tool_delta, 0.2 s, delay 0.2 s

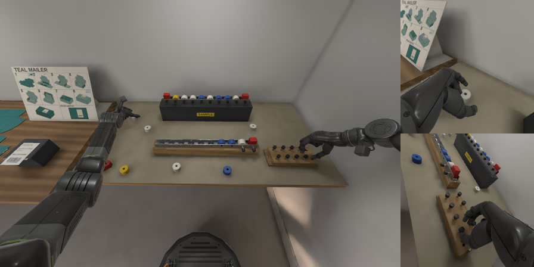R 466 505 354, -4 100 -3, -64 0 77, 27, tips 15 26 124, 23 68 125, 6 68 125, -10 40 66, -21 39 59. L -387 527 652, 38 69 62, 79 10 -60, 35, tips 15 -12 125, 14 -81 125, 7 -43 74, -10 -40 66, -21 -39 59. Base. Head 0 45. Camera 586, 0 73 68, 100 0 0

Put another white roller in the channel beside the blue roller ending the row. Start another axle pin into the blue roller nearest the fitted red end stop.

R500500500500500500499t500500500i500500500m500500500r500500500l500500500 L483478510502503483501t500500500i500500500m500500500r500500499l500500500 B500500500
